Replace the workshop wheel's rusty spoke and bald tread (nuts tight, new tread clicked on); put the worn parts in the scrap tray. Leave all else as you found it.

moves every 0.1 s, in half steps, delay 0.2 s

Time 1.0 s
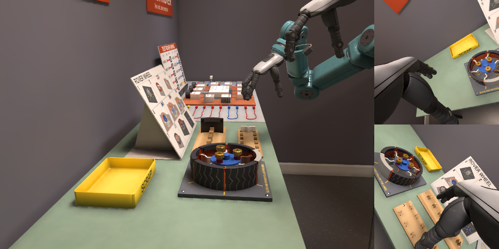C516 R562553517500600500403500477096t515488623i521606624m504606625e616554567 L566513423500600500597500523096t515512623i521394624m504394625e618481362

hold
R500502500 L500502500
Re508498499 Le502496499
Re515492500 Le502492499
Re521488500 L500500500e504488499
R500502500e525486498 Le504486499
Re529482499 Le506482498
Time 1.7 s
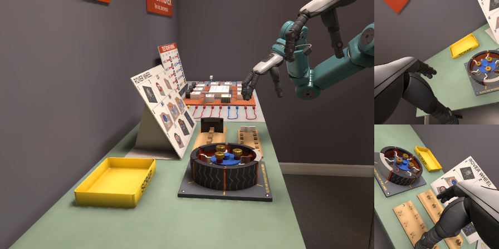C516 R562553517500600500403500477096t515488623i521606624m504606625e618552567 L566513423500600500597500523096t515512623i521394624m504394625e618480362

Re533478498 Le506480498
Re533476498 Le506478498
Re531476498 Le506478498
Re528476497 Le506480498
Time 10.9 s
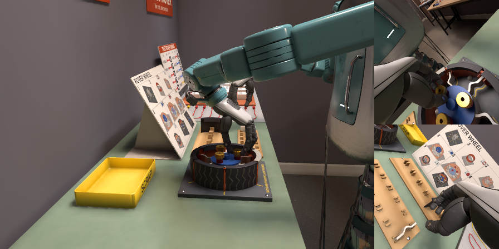C516 R552570562500600500402500478024t515527624i524566625m506566625e644539574 L533577457499600500403499523020t515471625i524436626m506436626e541512408

L499504498501388497500t505479492i498511496m500509496
L500502500501386497500t505480493
L500502500502388499500i498511496m499510496e523504396
L500500500502390499500t504480493i498511497
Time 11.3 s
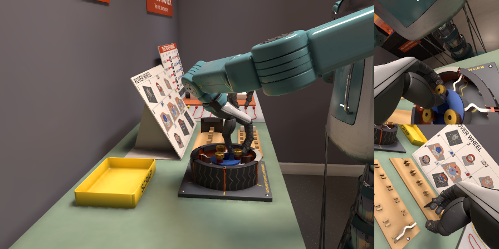C516 R552570562500600500402500478024t515527624i524566625m506566625e644539574 L533578457499600500413499450016t514468624i524437625m507436625e541514390

L499500498502394499500m499509497
L500502500502404499500
L500502500502412499500
L500502500502416499500
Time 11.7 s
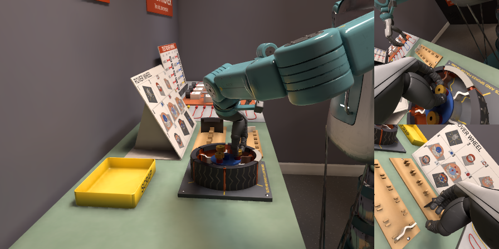C516 R552570562500600500402500478024t515527624i524566625m506566625e644539574 L533578457500600499481499402016t515468624i524437625m506437625e548514368

L500502500500416500500e524532478
L500502500500414500500
L500502500500408500500
L498502501501398502500
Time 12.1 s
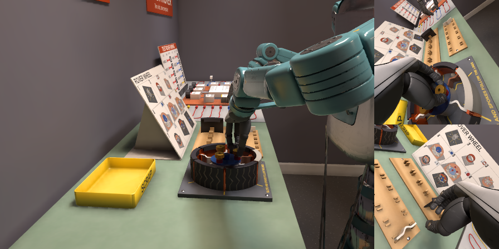C516 R552570562500600500402500478024t515527624i524566625m506566625e644539574 L533578457501600499540499408016t514468624i524437625m506437625e552519364

L498502501501390502500
L498500501501386502500e508566577
L496500501501386502500
L496500501499388503500
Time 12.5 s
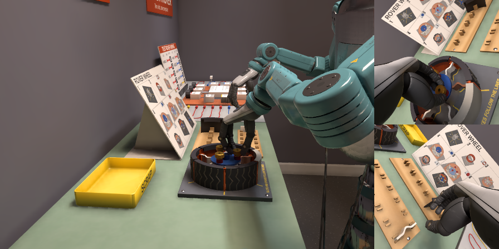C516 R552570562500600500402500478024t515527624i524566625m506566625e644539574 L533578457501600500592499461016t514468624i524438625m506438625e555532373

L498500501498412501500
L499500498498454501500
Lt505478493
hold
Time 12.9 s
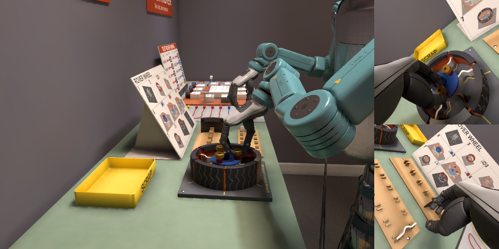C516 R552570562500600500402500478024t515527624i524566625m506566625e644539574 L533578457500600501598500519016t514469624i524438625m506438625e558541389

hold
L497502499t502489497i499505498m500504499
L497502499500502500500t499500500i500501500m500501500e495492497
L497502499500504500500t500501500i500499500m500499500
